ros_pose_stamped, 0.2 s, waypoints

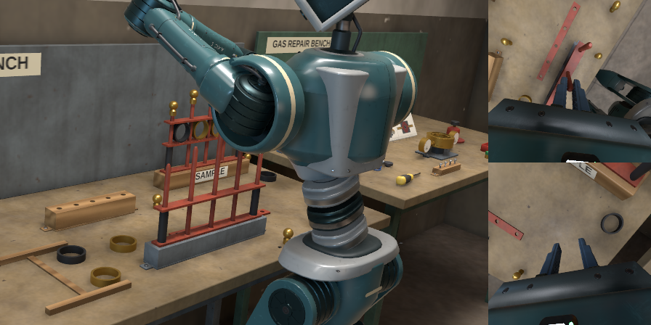R 511 -477 153, 18 18 -97, 70 -71 0, 34. L 328 -82 267, 5 -20 -98, -96 -27 0, 11. Base. Camera -728 1134 700, 62 -73 -29, -73 -67 12
right_pose: {position: {x: 0.5107, y: -0.4775, z: 0.1527}, orientation: {x: -0.917, y: -0.378, z: -0.119, w: 0.051}}
right_gripper: {position: 0.0344}
left_pose: {position: {x: 0.3277, y: -0.0824, z: 0.2670}, orientation: {x: 0.792, y: -0.603, z: 0.080, w: 0.063}}
left_gripper: {position: 0.0114}
base: {forward: 0.0000, left: 0.0000, turn_left: 0.000}

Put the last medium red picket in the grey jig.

right_pose: {position: {x: 0.5107, y: -0.4773, z: 0.1528}, orientation: {x: -0.917, y: -0.378, z: -0.120, w: 0.051}}
left_pose: {position: {x: 0.3264, y: -0.0817, z: 0.2580}, orientation: {x: 0.792, y: -0.602, z: 0.080, w: 0.063}}
left_gripper: {position: 0.0004}
base: {forward: -0.0001, left: -0.0002, turn_left: 0.000}
